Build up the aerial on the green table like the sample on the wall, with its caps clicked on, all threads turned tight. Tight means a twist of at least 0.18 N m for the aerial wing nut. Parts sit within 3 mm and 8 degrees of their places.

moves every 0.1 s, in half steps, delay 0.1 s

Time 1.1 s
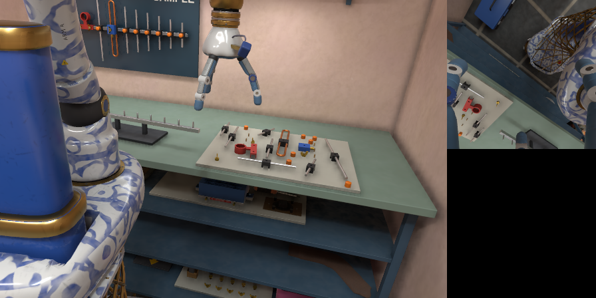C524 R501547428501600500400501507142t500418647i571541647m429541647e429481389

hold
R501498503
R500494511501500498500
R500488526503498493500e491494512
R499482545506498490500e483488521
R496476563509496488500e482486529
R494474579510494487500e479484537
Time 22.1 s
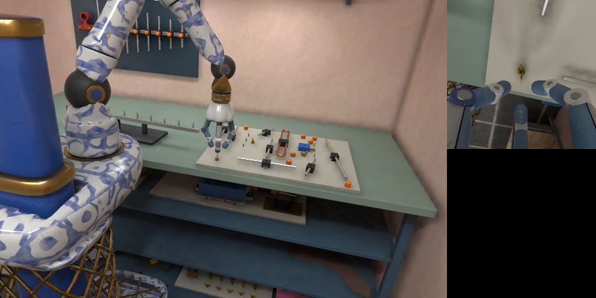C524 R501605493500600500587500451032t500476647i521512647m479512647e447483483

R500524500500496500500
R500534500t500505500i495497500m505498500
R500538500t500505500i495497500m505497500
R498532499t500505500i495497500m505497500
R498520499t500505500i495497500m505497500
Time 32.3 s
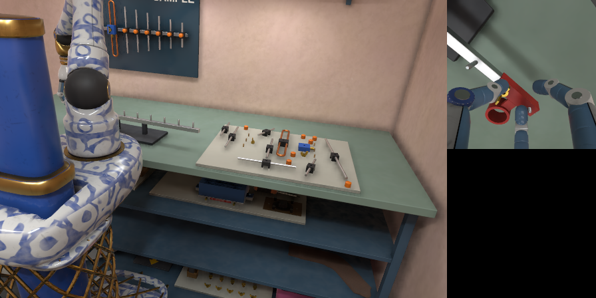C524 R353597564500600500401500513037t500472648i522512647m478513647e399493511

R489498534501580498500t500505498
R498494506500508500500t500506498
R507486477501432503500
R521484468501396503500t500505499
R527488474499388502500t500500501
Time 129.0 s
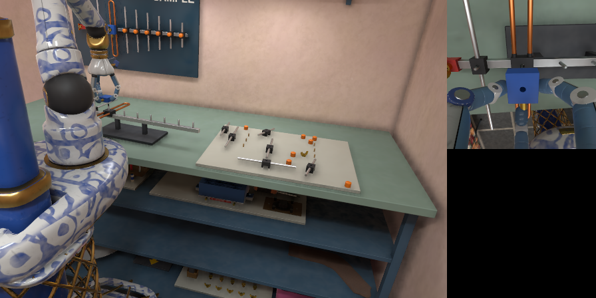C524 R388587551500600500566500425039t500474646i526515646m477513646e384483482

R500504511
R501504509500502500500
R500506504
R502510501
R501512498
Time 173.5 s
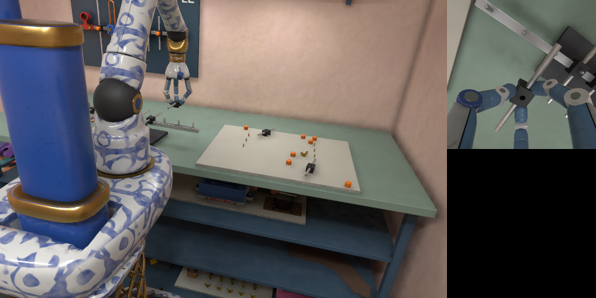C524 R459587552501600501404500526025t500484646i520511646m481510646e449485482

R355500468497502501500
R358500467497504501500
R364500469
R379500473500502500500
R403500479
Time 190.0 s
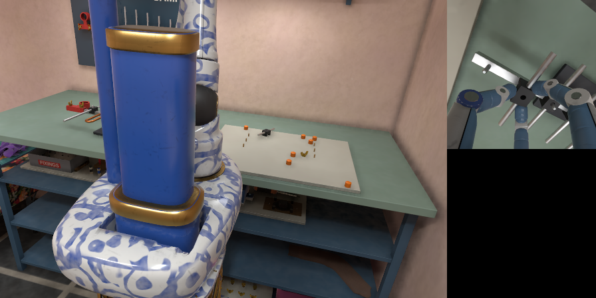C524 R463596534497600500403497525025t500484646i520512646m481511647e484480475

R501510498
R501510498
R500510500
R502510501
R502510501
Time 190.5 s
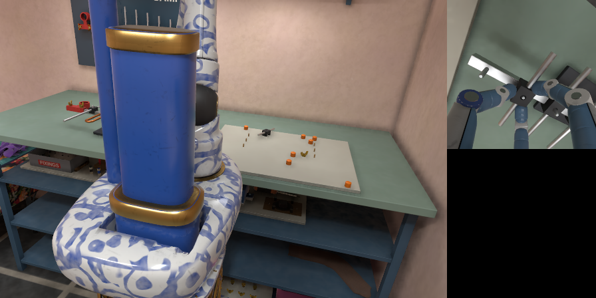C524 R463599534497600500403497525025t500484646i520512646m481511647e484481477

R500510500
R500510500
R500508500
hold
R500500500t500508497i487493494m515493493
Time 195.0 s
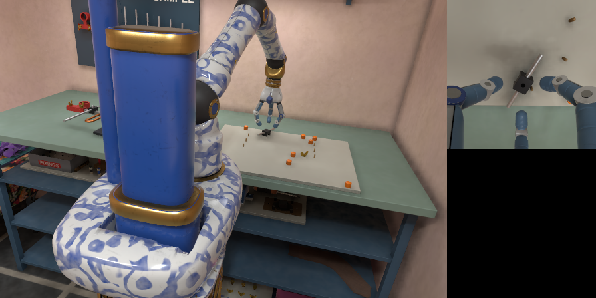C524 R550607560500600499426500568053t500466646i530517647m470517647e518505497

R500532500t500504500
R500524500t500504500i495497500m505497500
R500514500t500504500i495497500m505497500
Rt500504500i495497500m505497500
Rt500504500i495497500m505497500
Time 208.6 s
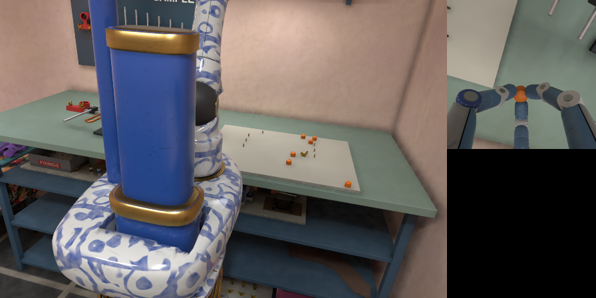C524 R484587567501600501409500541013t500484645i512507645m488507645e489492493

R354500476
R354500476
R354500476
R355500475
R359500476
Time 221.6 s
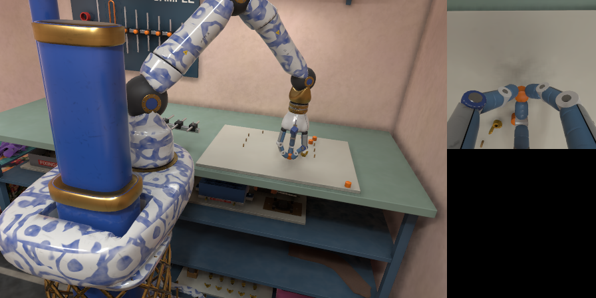C524 R561608496500600501428500570012t500487646i512507646m487508646e502494474

R419414545
R396440560
R383466567
R376484569
R373494570
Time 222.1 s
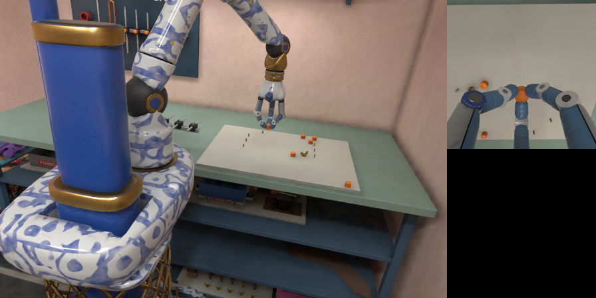C524 R539588508501600500428501570012t500487646i512507646m487507646e482481471

R372498567
R368500566
R369500560499500502500
R366502554
R363502551
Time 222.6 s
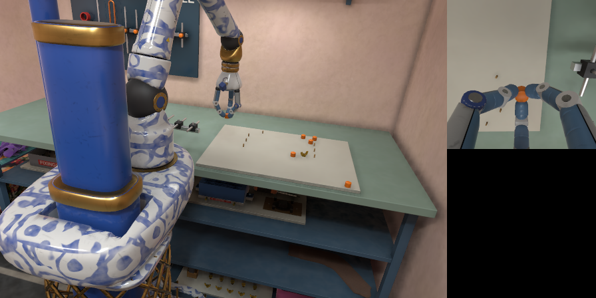C524 R504588527501600500428501570012t500487646i512507646m487507646e468477472

R363500547
R362500544
R361502541499500502500
R360502539
R359502534
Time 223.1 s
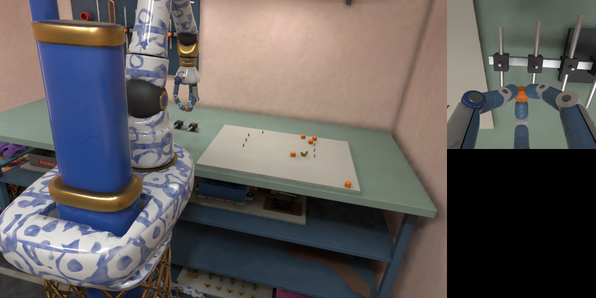C524 R466588539501600500429501570012t500487646i512507646m487507646e458477475

R360500533
R360500533
R363502530500498500500
R374502525
R393502520
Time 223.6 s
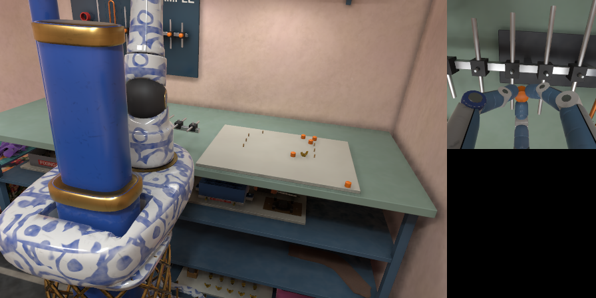C524 R432588548501600500428501570012t500487646i512507646m487507646e448481484

R415500514
R442500509i486493493
R465500506
R486500503
hold
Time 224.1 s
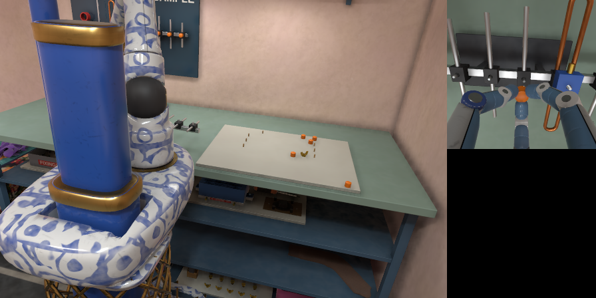C524 R407588552501600500428501569012t500487646i512508647m487508646e440485491

hold
hold
R500502500t500509495m514494492
R501506498501500503500
R501510496500502504500
R501510496500502504500
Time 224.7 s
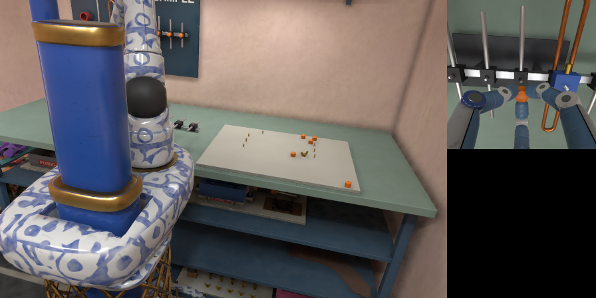C524 R407589552500600500428500569012t500487646i512507647m488508646e441485491

R503512497499500504500
R503510499499500504500
R501510498
R499510497
R501510498
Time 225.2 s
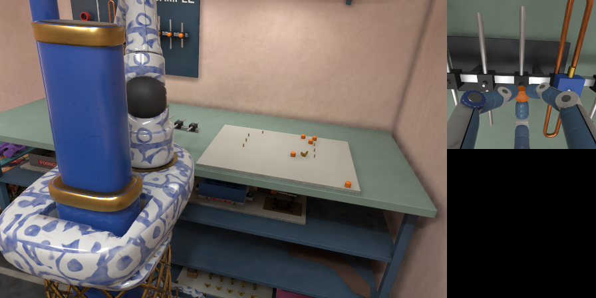C524 R407592551497600499429498570012t500487646i512507647m488508646e442486492

R500510500
R500512500
R500512500
R500510500
R501508498
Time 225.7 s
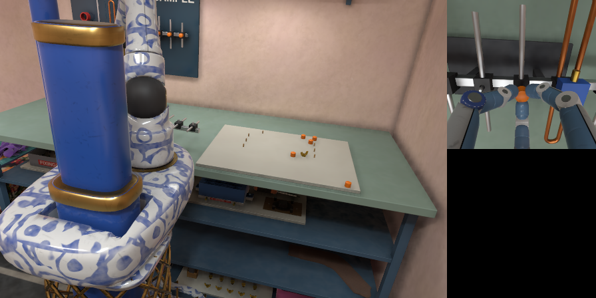C524 R407595551496600499429498570012t500487646i512507647m488508646e441486493

hold
Ri486493492m512493493
hold
R502500501
Rt500515492i478488485m521488487
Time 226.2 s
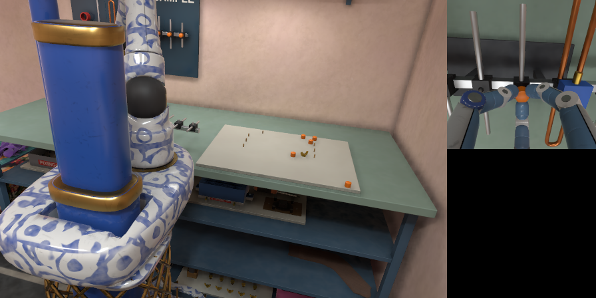C524 R407596551496600499429498570012t500487646i512508647m488508646e441487493

R502502501t500520488i472484479m526485481
R500506500i472484478m527485480
R500508500t500520487
R503510499t500520488
R503514499i473485479
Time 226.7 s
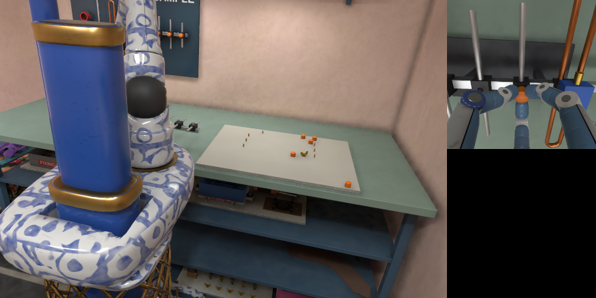C524 R407597551496600500429498570011t500487645i512507646m488508646e441487494

R502514501500500500500
hold
R500500500
hold
hold
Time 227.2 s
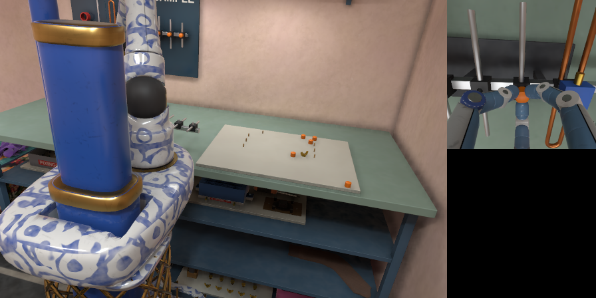C524 R407597551496600500429497570011t500488645i512507645m488508645e441487494

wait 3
R503500499t500510495i485492492m514492492
Rt500499500i499500500m501500500
Ri501500500m499500500
Rt500498500i501500500m499500500
Ri501500499m499500499
R500500500t500497500i501501500m498501500
Rt500493500i506503500m494503500
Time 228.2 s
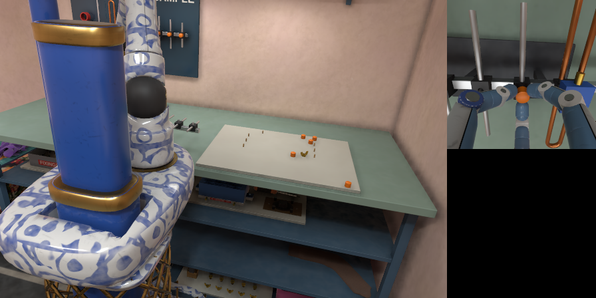C524 R407597551496600500429497570016t500485646i514509646m486509646e441487494

R500492500
R500476500t500490500i509505500m491504500
R512462498t500491501i508504501m492504501
R532456495500502500500t500493501
R566464492500504500500i503502500
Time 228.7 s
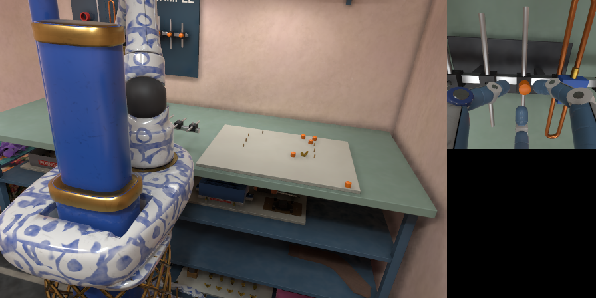C524 R409591551496600500429497570039t500473646i524514647m476514646e442485491

R602480487498508499500
R628492482498510499500t500499500
R639498480498510499500
R642500479499510497500
R642500479499510497500
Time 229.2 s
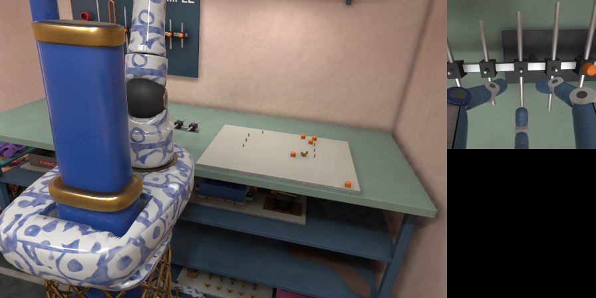C524 R441587546496600500434498575044t500470647i526515646m475515647e452479482

R639500476499510497500
R640498474501512498500
R638500467499512497500
R637500460500510496500
R627500456500510496500
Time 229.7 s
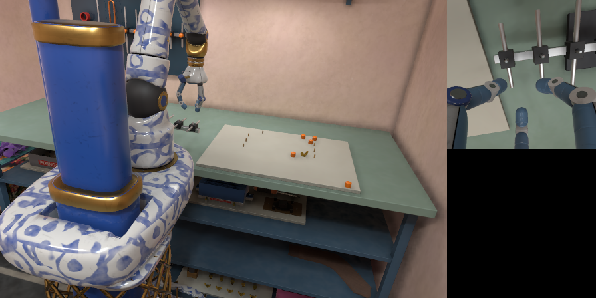C524 R479587538497600500442499582044t500470647i526515646m474515647e462478476

R611502454499510497500
R606516456499508497500
R612534461499510497500
R617548467501510498500
R615556470501510496500
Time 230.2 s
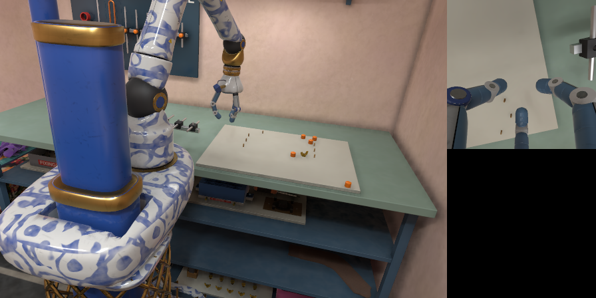C524 R508591527498600500449499586044t500470647i526515646m474515647e472479475

R601552473500508496500
R582544479499506497500
R559534487501506498500
R537522493501504496500
R519510495
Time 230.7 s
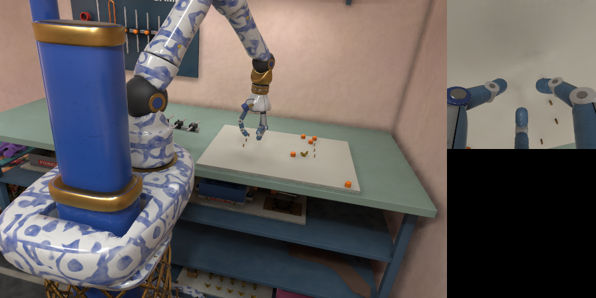C524 R534604520499600500456500590044t500470647i526515646m474515647e487488482

R507504499
hold
hold
hold
B500497500
B500488500
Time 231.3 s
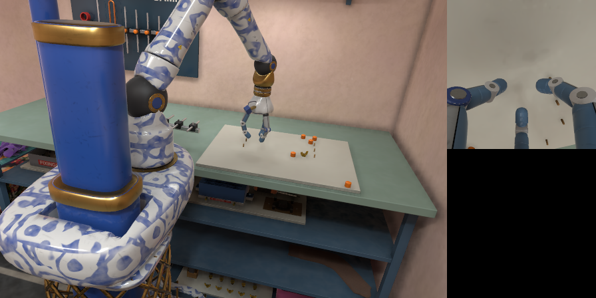C524 R535605520500600500456500590044t500470647i526515646m474515647e489489482

B500477500
B500467500
B500459500
B499455500
B499455500
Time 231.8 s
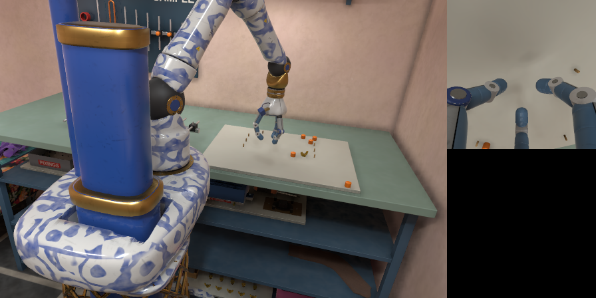C524 R549605517501600500456500590044t500470647i526515646m474515647e502489479

B500460500
B500468500
B500479500
B500490500
hold
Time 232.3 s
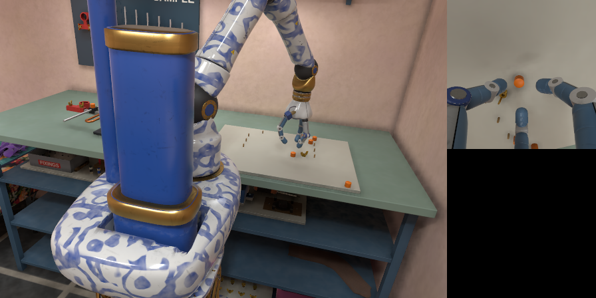C524 R568605512500600500456500590044t500470647i526515646m474515647e521489474

hold
hold
hold
R502512501t500505500i496498500m505497500
R503526499
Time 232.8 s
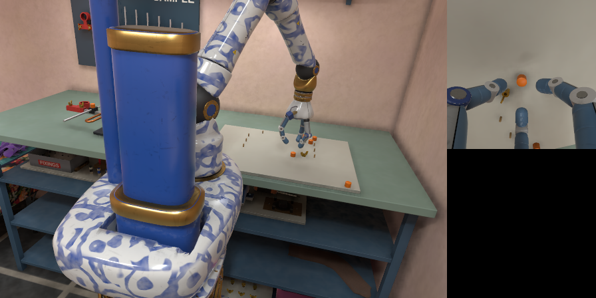C524 R568605512500600500456500590044t500470647i526515646m474515647e521489474

R503538499t500505500i496498500
R502542501t500505500i496498500m504497500
R500534500t500504500i496498500m503498500
R501522498t500501499i499499499m502499499
R501510498t500505498i494496498m507496497
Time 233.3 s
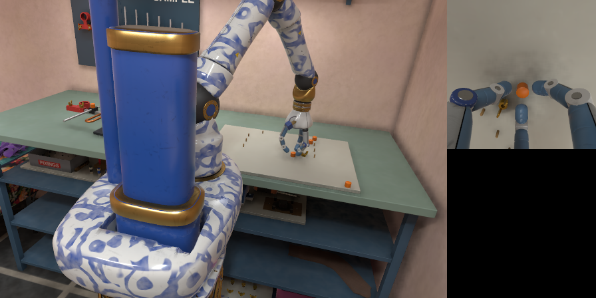C524 R569614512500600500456500590030t500478647i520512646m481511647e525493477

Rt500501500i499499500m502499499
Rt500505499i495497498m506497498
Rt500507497i492495496m508495496
Rt500500501i500500501m499500501
Rt500501502i504503503m496502503
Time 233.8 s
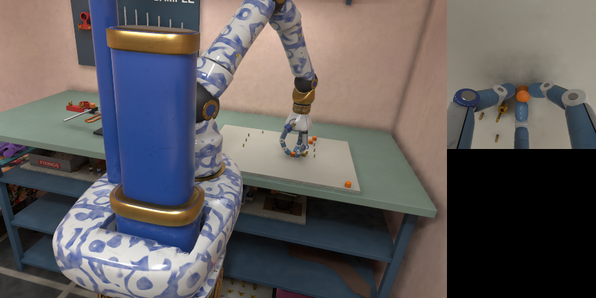C524 R569616512500600500456500590017t500483645i515508644m487508644e526493478

Rt500498501i501501501m499501501
Rt500505498i493496497m507496497
Rt500509495i486492493m514492493
Rt500502501i498499501m502499501
Rt500500501i500500501m499501501
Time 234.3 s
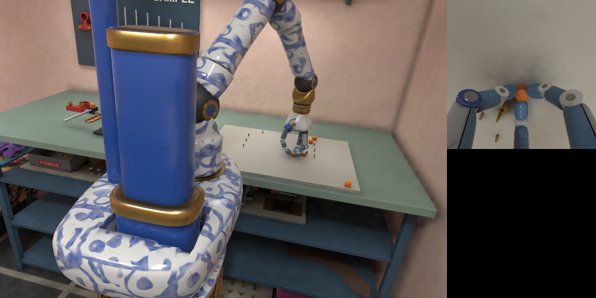C524 R569616512500600500456500590013t500485645i513508645m488507644e526493478

Rt500504498i495497497m505497497
Rt500508495i489494493m511494493
Ri490494494
Ri491495495
Rt500507497
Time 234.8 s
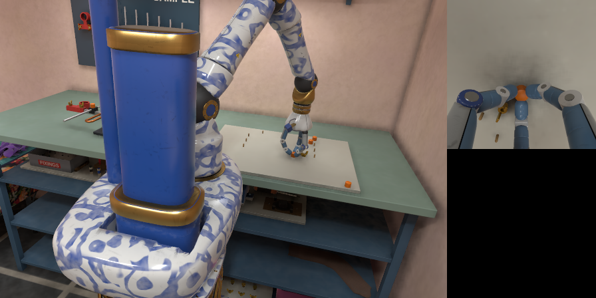C524 R569616512500600500456500590013t500485645i513507644m488507645e526493478

hold
hold
R500484500
R497462501
R491430505
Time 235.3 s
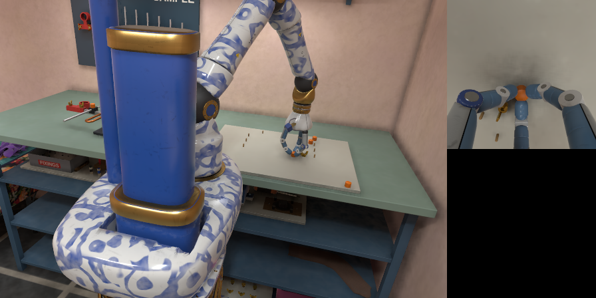C524 R569614512500600500456500590013t500485645i513507644m489507644e525493477

R479406509
R445402519500498500500
R412414532499496502500
R385440540497496501500
R370466545497496501500
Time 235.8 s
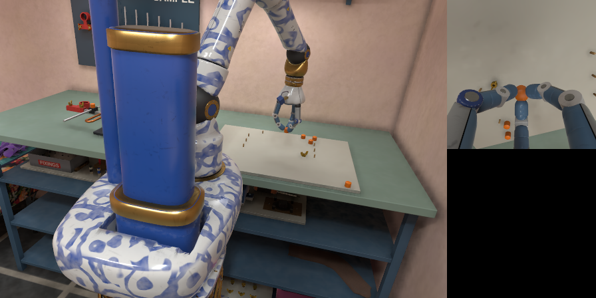C524 R557592516501600501455500589013t500485645i513507644m489507644e511482469

R366484546499494502500
R362494544499494502500m509494495
R359500541499494502500
R359502536
R359500534499496502500
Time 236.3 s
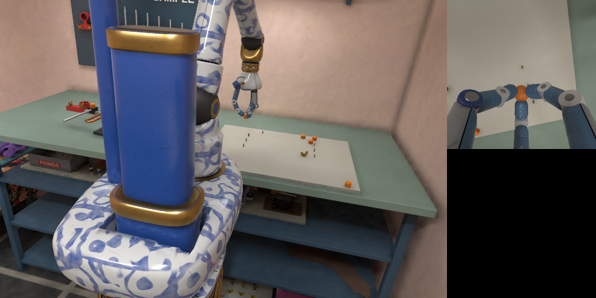C524 R520587528501600500451501587013t500485645i513507644m488506644e497478467

R358500532499494502500
R356500531499494502500
R357500529501494503500
R358502527501496503500
R358502527502496501500
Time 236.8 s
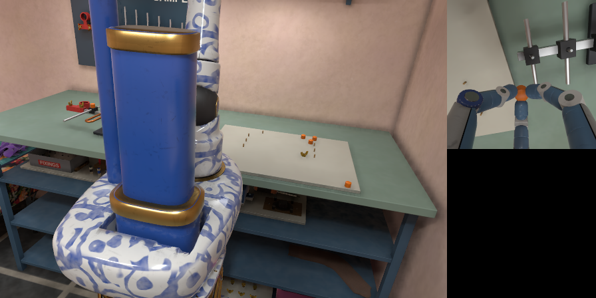C524 R481587537501600500447501585013t500485645i513507644m488506644e487478471

R356502527500494500500
R357500525499494502500
R363502525501496503500
R371502522501496503500
R391502519501496503500
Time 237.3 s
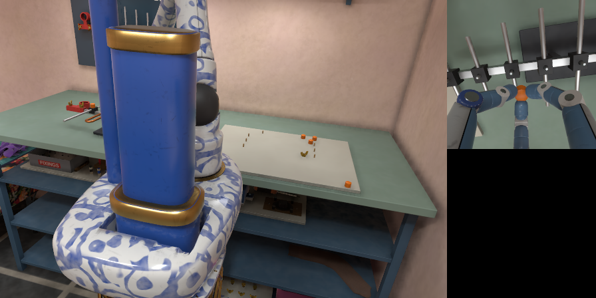C524 R442587544501600500444501583013t500485645i513507644m488506644e474485482

R415502514502496501500
R442500509
R465500506
R486500503
hold
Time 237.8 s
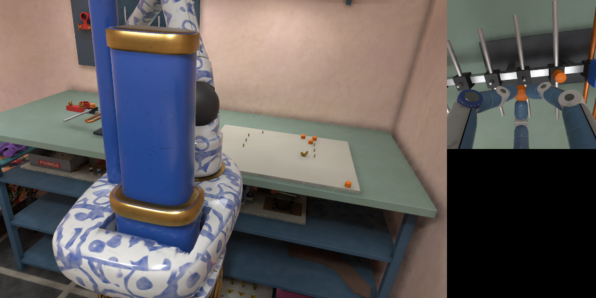C524 R422588547501600500442501581013t500485645i513507644m488506644e465491488

R500498500
hold
R500500500499498502500
R500504500499500504500
R502510501496500505500
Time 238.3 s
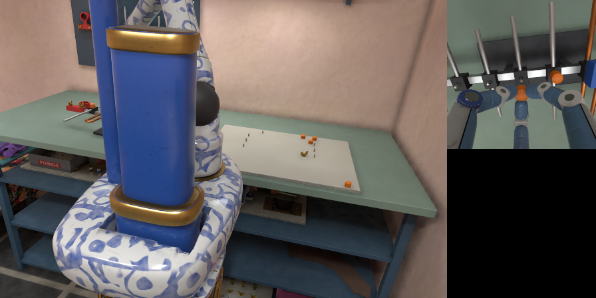C524 R421588547500600500441500581013t500485645i513507644m488506644e465491488

R502510501495500507500
R502510501495500507500
R501510498495500507500
R501510498495500507500
R500512500
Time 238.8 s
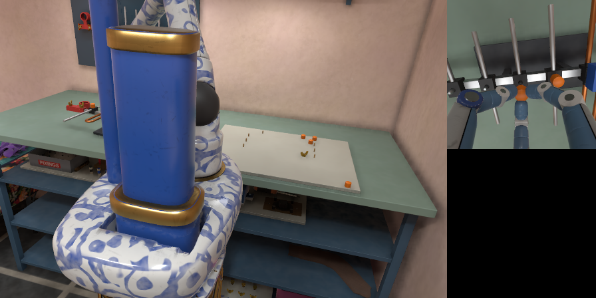C524 R421590547495600496441500581013t500485645i513507644m488506644e467492491

R500512500
R501512498
R501510498
R500510500
R500510500
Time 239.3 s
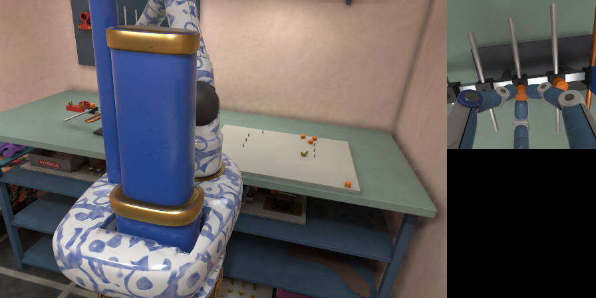C524 R421594547493600495441500581013t500485645i513507644m488506644e467494492

R500508500
R500504500
hold
hold
Rt500509496i489495495m509493495
R500500500t500515491i481490488m518488488
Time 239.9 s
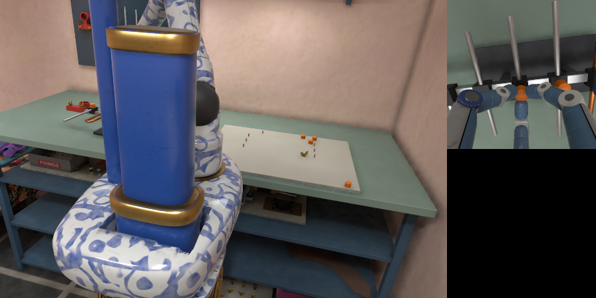C524 R421596547493600495441500581013t500485645i513507644m488506644e467494493

R500502500t500519489i477487484m522486484
R500506500m523486483
R502508501i481489486
R502512501t500517490i482490488m521487485
R502516501t500513493i487493492m516490489
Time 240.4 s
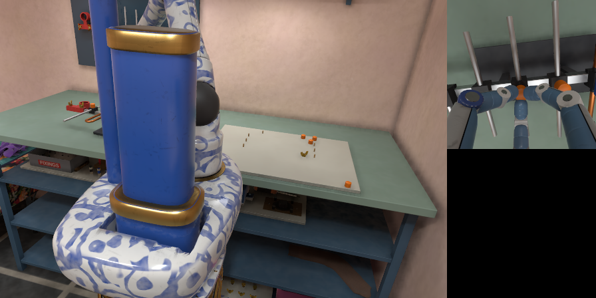C524 R421596547493600495441500581009t500487644i510506643m489505644e466494493

R502518501t500508496i491496496m511492493
R500500500t500504499i495498498m507497497
Rt500500501i500500501m502500499
R500502500
Rt500501499
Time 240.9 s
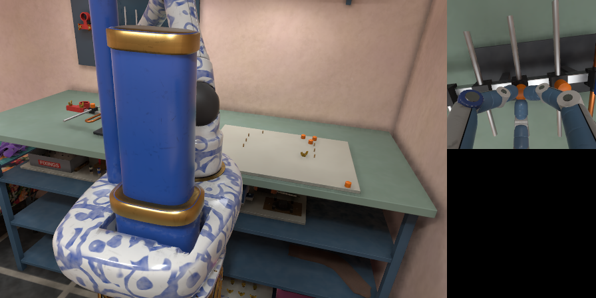C524 R421596547493600495441500581010t500486645i511506643m489506645e467494493

Rm503498498
hold
Rt500501500m502499499
Rt500500501m501500500
R500500500t500499500i501500500m499501500
Rt500498500i502501500m499501500
Rt500498500i503502500m498501500
Rt500497500m497502500
Rt500493501i508505502m493504501
Rt500496501i505503502m496502501
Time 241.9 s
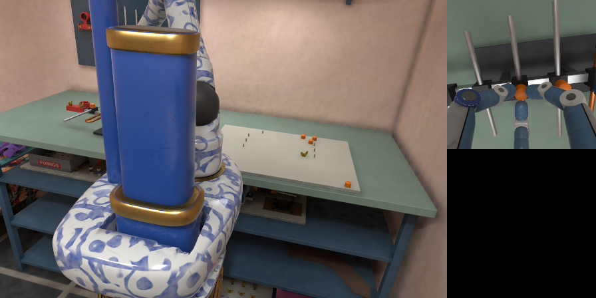C524 R421596547493600495441500581018t500482645i514508644m485508645e467494493

R500486500t500492501i509505502m492504501
R503468499t500492501i508505502m492505501
R523458501
R552460504500502500500t500496500
R592474507501504498500i502501500
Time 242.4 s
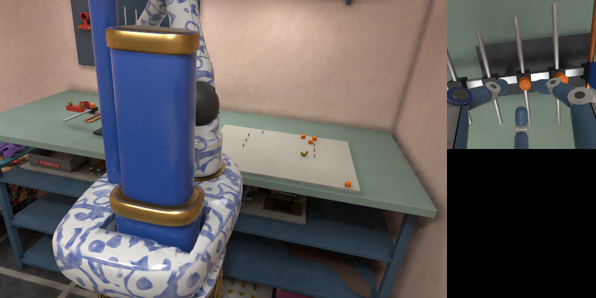C524 R424589547493600495441500581041t500471647i524514646m475514646e468492491

R628488508501504498500
R645496508499504497500
R650500508499504497500
R652500509501504498500
R652500509501506496500
